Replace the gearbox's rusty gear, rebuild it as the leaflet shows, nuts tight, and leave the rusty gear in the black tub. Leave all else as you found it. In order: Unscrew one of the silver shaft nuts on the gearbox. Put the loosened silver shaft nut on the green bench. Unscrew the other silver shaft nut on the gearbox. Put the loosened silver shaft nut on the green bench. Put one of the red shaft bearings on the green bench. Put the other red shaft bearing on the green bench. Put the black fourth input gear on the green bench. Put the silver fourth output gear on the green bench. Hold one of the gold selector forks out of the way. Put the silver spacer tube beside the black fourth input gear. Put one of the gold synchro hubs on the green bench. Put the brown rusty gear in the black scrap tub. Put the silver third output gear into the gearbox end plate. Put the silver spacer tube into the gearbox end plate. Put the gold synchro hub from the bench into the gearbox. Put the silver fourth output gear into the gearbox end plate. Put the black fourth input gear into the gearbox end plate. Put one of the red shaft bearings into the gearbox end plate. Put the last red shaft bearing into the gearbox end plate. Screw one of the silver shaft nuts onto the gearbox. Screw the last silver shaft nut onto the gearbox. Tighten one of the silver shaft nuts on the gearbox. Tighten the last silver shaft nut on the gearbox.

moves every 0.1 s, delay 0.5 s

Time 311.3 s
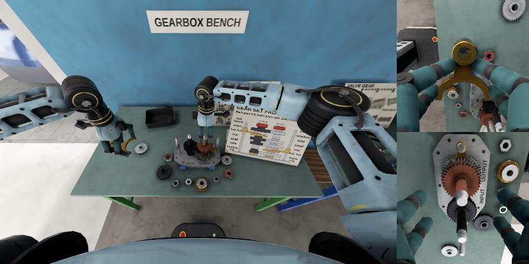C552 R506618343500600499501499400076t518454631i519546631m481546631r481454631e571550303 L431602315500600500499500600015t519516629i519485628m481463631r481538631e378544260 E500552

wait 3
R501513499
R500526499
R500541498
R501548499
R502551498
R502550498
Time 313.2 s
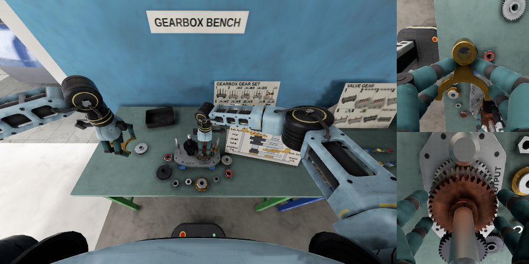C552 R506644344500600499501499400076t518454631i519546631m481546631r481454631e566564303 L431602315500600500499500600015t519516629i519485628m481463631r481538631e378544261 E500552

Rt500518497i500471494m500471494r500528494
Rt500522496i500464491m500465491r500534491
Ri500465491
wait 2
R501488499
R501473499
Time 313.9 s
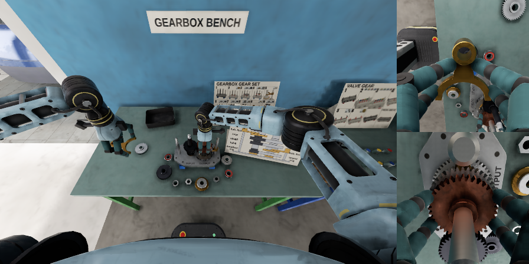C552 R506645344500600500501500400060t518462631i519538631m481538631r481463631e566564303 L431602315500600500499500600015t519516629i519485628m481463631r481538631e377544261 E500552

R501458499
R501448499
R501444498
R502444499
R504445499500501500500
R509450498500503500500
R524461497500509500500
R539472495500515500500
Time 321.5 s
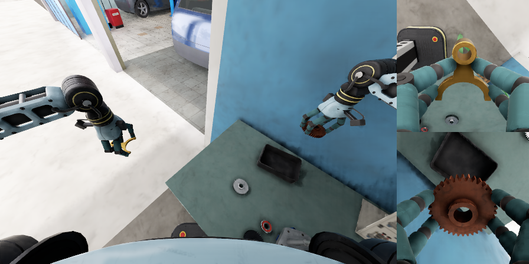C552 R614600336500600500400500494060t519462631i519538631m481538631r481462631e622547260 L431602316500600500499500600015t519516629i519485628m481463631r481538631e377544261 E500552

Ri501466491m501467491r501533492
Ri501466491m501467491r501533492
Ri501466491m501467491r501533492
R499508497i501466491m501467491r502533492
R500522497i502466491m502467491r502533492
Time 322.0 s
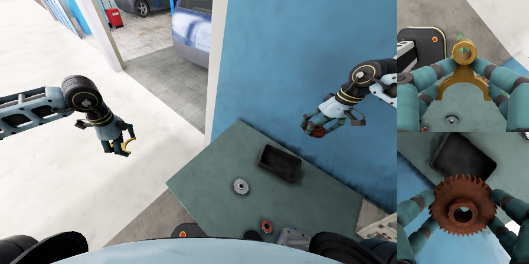C552 R614600336500600500400500494060t519462631i519538631m481538631r481462631e622547259 L431602316500600500499500600015t519516629i519485628m481463631r481538631e377544261 E500552

R500542498i502466491m502467491r502533492
R500556498i502466491m502467491r502533492 Li500505498
R500566498i502466491m502467491r502533492
R500570497i502466491m502467491r502533492
R500572496i502466491m502467491r502533492
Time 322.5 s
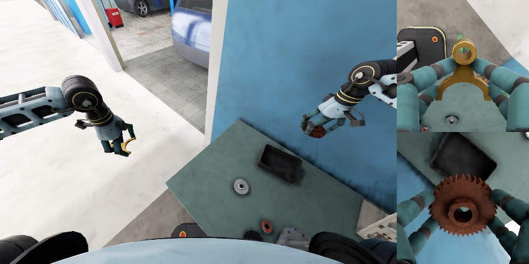C552 R614601336500600500400500494060t519462631i519538631m481538631r481462631e623548259 L431602315500600500499500600015t519516629i519485628m481463631r481538631e377544261 E500552

R500572496i502466491m502466491r502533492
R500572496i502466491m502466491r502533492
R500572496i502466491m502467491r502533492e489519521
R499565497i502466491m502467491r502533492e487518523
R500555497i502466491m502467491r502533492e487517521
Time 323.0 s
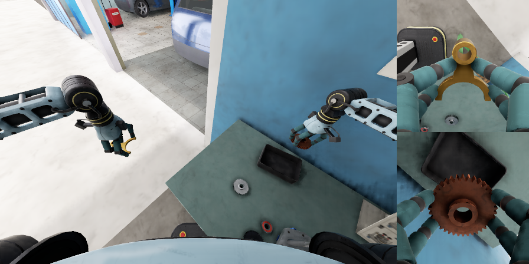C552 R614624336500600499400500494060t519462631i519538631m481538631r481462631e622552260 L431602315500600500499500600015t519516629i519485628m481463631r481538631e377544261 E500552

R500537498i502466491m502466491r502533492e490514514
R499520498i502466491m502467491r502533492
Ri502466491m502467491r502533492
Ri502466491m502467491r502533492
Ri502466491m502467491r502533492
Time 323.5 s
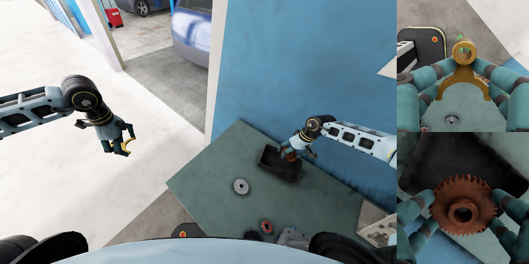C552 R614652335499600499400499494060t519462631i519538631m481538631r481462631e619559267 L431602315500600500499500600015t519516629i519485628m481463631r481538631e377544261 E500552

Ri502466491m502467491r502533492
R500498499i502466491m502467491r502533492
R500506499i502466491m502467491r502533492
R500517499i502466491m502467491r502533492
R499527498i502466491m502467491r502533492
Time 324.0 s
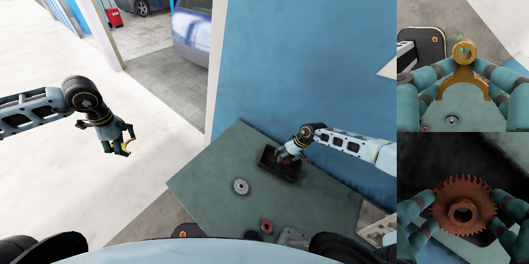C552 R614660335500600500400500494060t519462631i519538631m481538631r481462631e616563270 L431602315500600500499500600015t519516629i519485628m481463631r481538631e377544261 E500552

R499532499i502466491m502466491r502533492
R499532498i502466491m502466491r502533492
R499529498i502466491m502467491r502533492
R499523498i502466491m502467491r502533492
R499519498t499519497i502469492m502470492r502530493
R499511499t500509499i501486498m501486498r501514498
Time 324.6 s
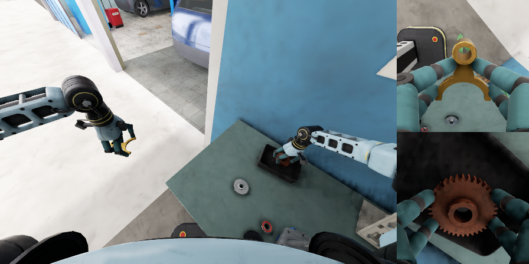C552 R615666335500600500400499494060t519462631i519538631m481538631r481462631e615565272 L431602315500600500499500600015t519516629i519485628m481463631r481538631e377544261 E500552

R499505499t500499500i500501500m500501500r500499500
Rt500497500i500503500m500503500r500497500
Rt500495500i500504500m500504500r500496500
Rt500495500i500505500m500505500r500495500
hold
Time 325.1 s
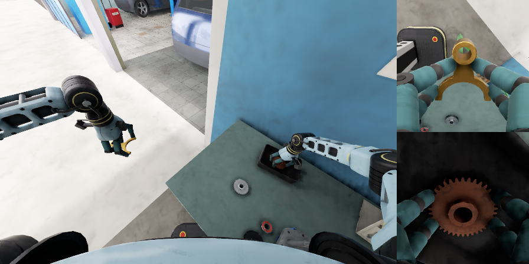C552 R615676335500600499400499494060t519462631i519538631m481538631r481462631e610572275 L431602315500600500499500600015t519516629i519485628m481463631r481538631e377544260 E500552

Ri500502500
Rm500501500r500499500
hold
hold
R500483499500499500500
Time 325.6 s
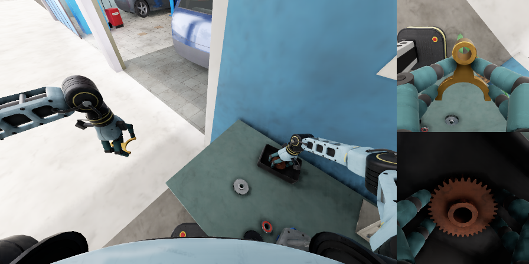C552 R615677335500600500400500494070t519457631i519543631m481543631r481458631e610573276 L431602316500600500499500600015t519516629i519485628m481463631r481538631e377544261 E500552

R499467499500497500500
R498451498500495500500
R493445495500494500500t500499500i500502500m500502500r500498500
R482453489500491500500
R468466482500488500500
R452480473500485500500
R441489467499482500500
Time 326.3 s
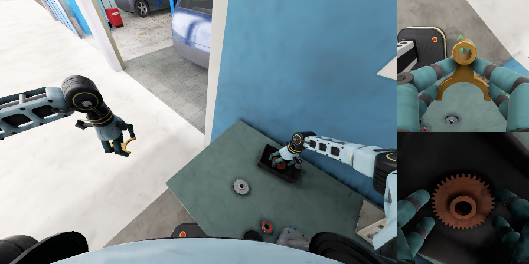C552 R615672335500600500400500493073t519455631i519544631m481544631r481456631e611570275 L431602315500600500499500600015t519516629i519485628m481463631r481538631e377544261 E500552

R433495463499481501500e505493492
R430497462499480501500
R429498461499480501500
R429498461499480501500
R429498461499480501500
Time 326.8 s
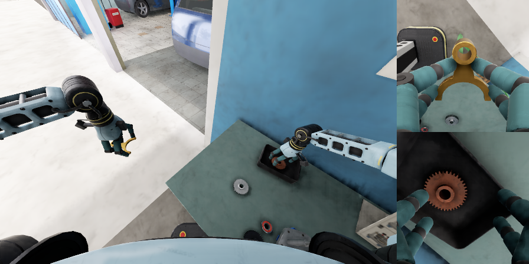C552 R607658331501600501402501481075t519455631i519546631m481546631r481454631e619561267 L431602316500600500499500600015t519516629i519485628m481463631r481538631e377544261 E500552

R430499461500480501500
R435503463500481501500e486507523
R443510468500481501500e483510526
R458519476499483501500
R473526484499485501500
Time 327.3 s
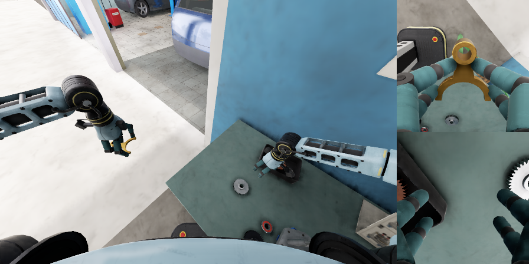C552 R579656316501600500411501454075t519455631i519546631m481546631r481454631e620560266 L431602316500600500499500600015t519516629i519485628m481463631r481538631e377544261 E500552

R486522491
R494514495
hold
R500502498501499500500
hold
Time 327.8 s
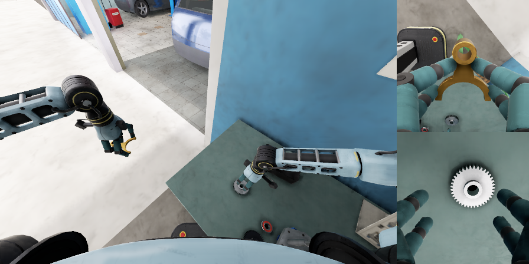C552 R557660304501600500425500434075t519455631i519546631m481546631r481454631e615563274 L431602316500600500499500600015t519516629i519485628m481463631r481538631e377544261 E500552

hold
hold
R500509498
R500519497
R500527497
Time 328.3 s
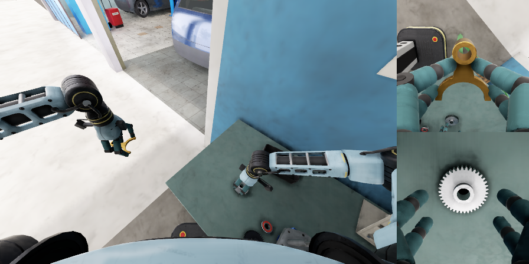C552 R554664302500600500429500429075t519455631i519546631m481546631r481454631e612566276 L431602316500600500499500600015t519516629i519485628m481463631r481538631e377544261 E500552

R500529498
R500528498
R500525499
R500518499
hold
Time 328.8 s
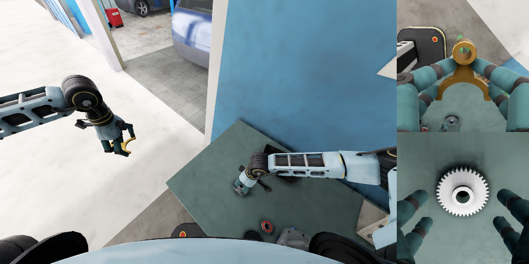C552 R554667302500600500430500429075t519455631i519546631m481546631r481454631e611567277 L431602316500600500499500600015t519516629i519485628m481463631r481538631e377544261 E500552

hold
Rt500507500i500494500m500494500r500506500
Rt500513500i500488500m500488500r500512500
Ri500488500m500488500r500512500
Rt500503500i500496500m500496500r500504500
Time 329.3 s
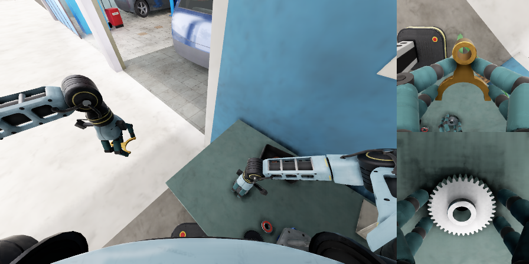C552 R554677302500600500430500429075t519455631i519546631m481546631r481454631e608573279 L431602316500600500499500600015t519516629i519485628m481463631r481538631e377544261 E500552

Rt500509499i500485498m500486498r500514498
Rt500518497i500472495m500473495r500526495
Rt500522496i500467492m500467492r500532492
hold
hold
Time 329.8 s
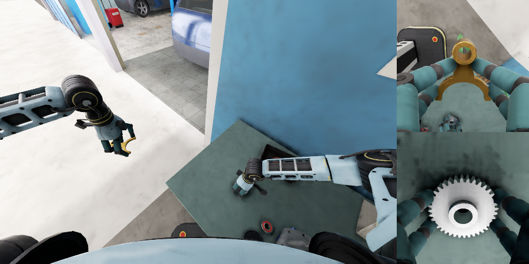C552 R554678302500600500430500429061t519462631i519539631m481539631r481461631e608573279 L431602316500600500499500600015t519516629i519485628m481463631r481538631e377544261 E500552

hold
hold
R501499499
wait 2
R501484499e504490500
R500468500500499500500
R494449504500496500500
R487439509500493500500
R477434517500488500500
R469435524500484500500e489476519
R463438529500481500500e482475526
R461440531499479500500
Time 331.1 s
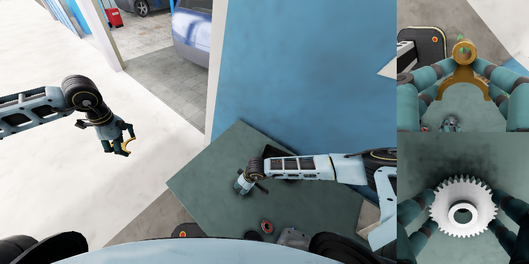C552 R554673302500600500430500429058t519464631i519537631m481537631r481463631e609571278 L431602315500600500499500600015t519516629i519485628m481463631r481538631e377544261 E500552

R460440532499479500500
R460440532500479500500
R460440531500479500500
R460441531500479500500
R460441530500479501500
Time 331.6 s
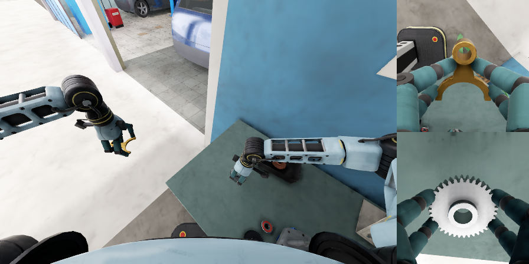C552 R545650310500600500443500418058t519464631i519537631m481537631r481463631e609562281 L431602316500600500499500600015t519516629i519485628m481463631r481538631e377544261 E500552

R461441531500479501500
R461441531501479501500
R462442530501479500500
R466448526501482500500
R472457521501485500500
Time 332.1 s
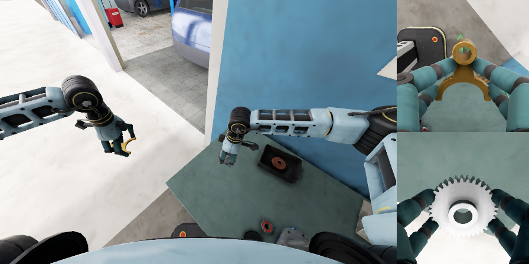C552 R530628322501600500468500405058t520464631i519537631m481537631r481463631e599554292 L431602315500600500499500600015t519516629i519485628m481463631r481538631e377544261 E500552

R482472513
R491484506501495501500
hold
hold
hold
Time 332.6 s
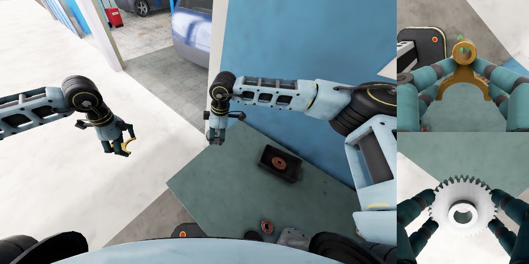C552 R515607334501600499495499400057t520464631i519537631m481537631r481463631e585546299 L431602315500600500499500600015t519516629i519485628m481463631r481538631e377544260 E500552

R501498498500500500500
hold
B496497494
B490493484
B482488471
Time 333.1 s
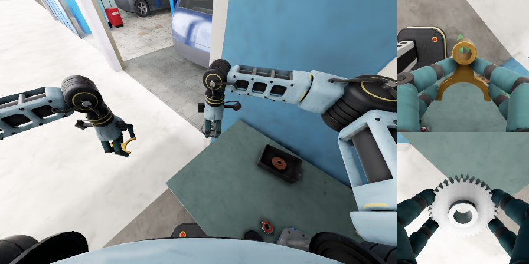C552 R512602336500600500501500400057t520464631i519537631m481537631r481463631e580543301 L431602315500600500499500600015t519516629i519485628m481463631r481538631e377544260 E500552

Rt499520496i501469492m501469492r501531492 B475484460
Ri501469492m501469492r501531492 B468479449
Ri501469492m501469492r501531492 B462476440
Ri501469492m501469492r501530492 B457473432
Ri501469492m501469492r501530492 B453471426
Ri501469492m501469492r501530492 B450469421
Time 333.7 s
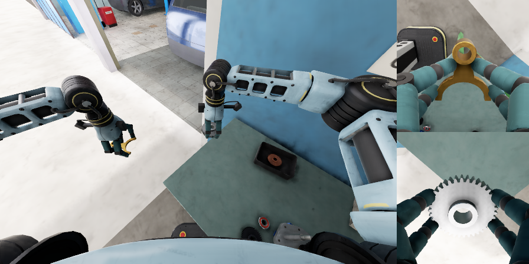C552 R512602336501600500501500400057t520464631i519537631m481537631r481463631e582543299 L432603315500600500499500600015t519516629i519485628m481463631r481538631e379544259 E500552

Ri502469492m502469492r502530492 B448469418
Ri502469492m502469492r502530492 B447468417
Ri502469492m502469492r502530492 B448468418
Ri502469492m502469492r502530492 B450469421
Ri502468492m502469492r502530492 B453472425
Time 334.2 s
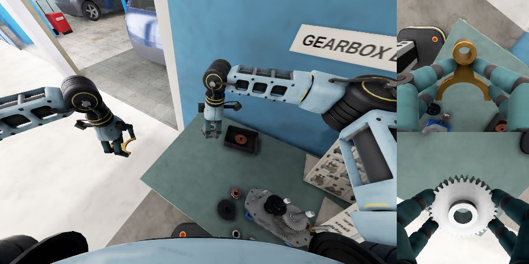C552 R512602336500600500501500400057t520464631i519537631m481537631r481463631e584543295 L431602315500600500499500600015t519516629i519485628m481463631r481538631e380544260 E500552

Ri502468492m502469492r502530492 B457474432
Ri502469492m502469492r502530492 B462476440
Ri502469492m502469492r502530492 B469479450
Ri502469492m502469492r502530492 B476484460
Ri502468492m502469492r502530493 B483489472
